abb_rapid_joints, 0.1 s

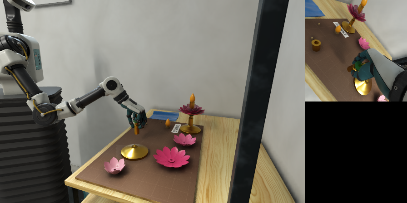R joints 25 18 95 9 -83 15, 553 -361 90, 0 0 -100, 97 -26 0, 17, tips 15 30 124, 24 63 125, 7 63 126, -10 42 56, -22 42 51. Torso joints 387. Base. Camera 414 -1097 407, 27 93 -26, 96 -28 1
MoveAbsJ [25.3,18.0,94.9,8.5,-83.1,14.8], vmax, fine, tool0;
g_MoveTo 17.4;
Set_thumb [14.9,30.2,124.2];
Set_index [23.7,62.8,125.4];
Set_middle [6.6,62.5,125.7];
Set_ring [-9.8,41.6,56.3];
Set_little [-22.0,41.7,50.9];
Set_torso [387.5];
Set_base [0.0,0.0,0.0];

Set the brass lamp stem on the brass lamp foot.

MoveAbsJ [25.3,18.9,95.3,9.4,-83.5,14.9], vmax, fine, tool0;
g_MoveTo 2.7;
Set_thumb [15.9,41.2,121.1];
Set_index [23.0,57.5,124.0];
Set_middle [6.3,57.0,123.5];
Set_ring [-9.9,42.9,55.7];
Set_little [-21.6,41.5,50.9];
Set_base [0.1,-0.2,0.0];
